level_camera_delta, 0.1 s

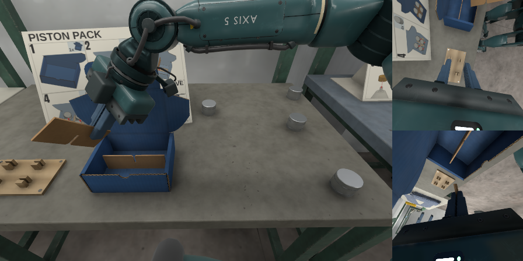R -182 214 251, -62 77 -15, 63 37 -68, 2. L -410 160 267, 43 90 0, 1 -1 -100, 30. Base. Head -7 40. Camera 1193, 0 65 76, 100 0 0

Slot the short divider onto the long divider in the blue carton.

R506501504512491489498 L499501500500500500500 B500500500 E501500
